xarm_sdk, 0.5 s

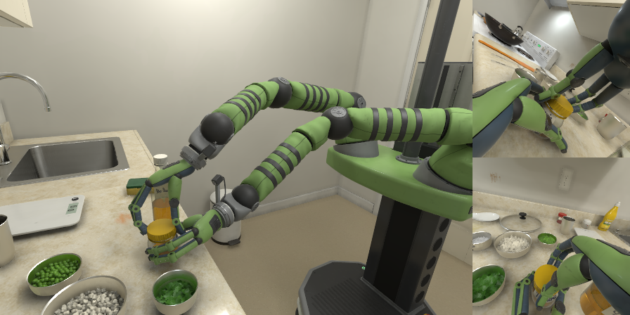R 912 29 68, 18 29 -94, 95 -31 9, 62, tips 17 3 146, 23 81 144, 5 80 144. L 928 13 22, 90 -29 -31, -34 -93 -12, 64, tips 17 -2 147, 22 -81 145, 7 -82 145. Camera 1000 531 408, -44 -83 -34, -89 46 2
right.set_servo_cartesian([912.0, 28.7, 68.2, 174.7, -19.6, 73.6])
right.set_gripper_position(450)
right.move_thumb(16.6, 3.0, 146.2)
right.move_index(23.1, 80.9, 144.1)
right.move_middle(5.2, 80.0, 144.1)
left.set_servo_cartesian([927.5, 12.8, 22.0, -158.1, -70.6, -41.1])
left.set_gripper_position(459)
left.move_thumb(17.4, -2.3, 147.0)
left.move_index(22.2, -80.6, 145.0)
left.move_middle(6.6, -81.6, 144.9)

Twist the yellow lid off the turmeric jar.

right.set_servo_cartesian([914.2, 27.7, 68.2, 174.4, -20.1, 91.2])
right.set_gripper_position(338)
right.move_thumb(17.0, 16.1, 148.0)
right.move_index(22.9, 74.2, 143.2)
right.move_middle(5.6, 76.1, 143.4)
left.set_servo_cartesian([925.8, 12.7, 19.0, -158.8, -70.7, -40.2])
left.set_gripper_position(348)
left.move_thumb(16.1, -19.4, 148.9)
left.move_index(20.1, -59.2, 140.0)
left.move_middle(6.1, -69.9, 142.2)
